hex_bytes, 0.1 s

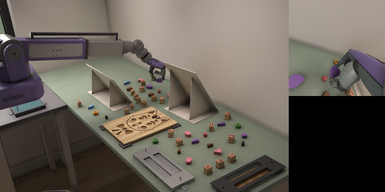R 10 795 1941, 0 100 -1, 100 0 2, 16, tips 14 20 122, 15 69 123, 7 33 76, -8 29 69, -17 31 61. Base. Camera 883, -4 42 91, 100 9 0

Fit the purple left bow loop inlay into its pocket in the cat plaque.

71273A80880A800667FE87FE7E48067FA80D8018017FE7E48027FF7E87FB7FF7E8800800800
